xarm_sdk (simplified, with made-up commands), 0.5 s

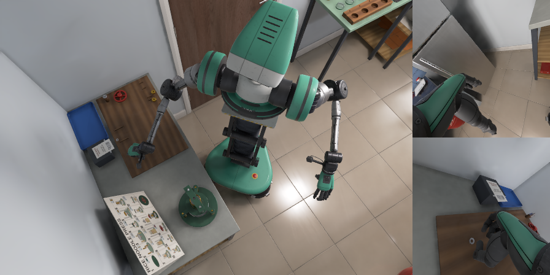R 379 -555 43, 0 -1 -100, 10 -100 1, 11, tips 17 28 106, 18 65 108, 6 43 74, -10 40 66, -21 39 60. L 226 441 121, -1 -1 -100, -98 -18 1, 96, tips 15 12 123, 21 -101 126, 4 -106 126, -13 -107 122, -28 -104 102. Base. Camera 711 93 1609, -34 -18 -92, -35 93 -5
right.set_servo_cartesian([379.4, -555.2, 43.4, 179.4, 0.1, 5.6])
right.set_gripper_position(97)
right.move_thumb(17.1, 28.4, 106.3)
right.move_index(17.6, 65.4, 107.5)
right.move_middle(6.1, 43.4, 74.4)
right.move_ring(-9.8, 40.1, 66.3)
right.move_little(-21.3, 39.0, 60.0)
left.set_servo_cartesian([225.6, 441.0, 120.8, 179.1, -0.2, -79.6])
left.set_gripper_position(850)
left.move_thumb(15.0, 11.9, 123.1)
left.move_index(21.2, -101.1, 125.7)
left.move_middle(3.6, -106.0, 125.7)
left.move_ring(-12.6, -107.2, 121.9)
left.move_little(-27.9, -104.1, 102.4)
base.move(0.0, 0.0, 0.0)

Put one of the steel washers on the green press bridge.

right.set_servo_cartesian([378.7, -550.5, 26.8, 179.4, 0.1, 5.6])
right.move_thumb(17.1, 28.6, 106.8)
right.move_index(17.4, 66.2, 107.9)
right.move_middle(6.0, 43.7, 74.7)
right.move_ring(-9.9, 40.0, 66.8)
right.move_little(-20.9, 38.9, 60.4)
left.move_thumb(15.0, 12.0, 123.5)
left.move_index(21.3, -104.9, 124.7)
left.move_middle(3.7, -106.2, 125.7)
left.move_little(-27.8, -104.4, 102.5)
base.move(0.0, -0.2, 0.0)
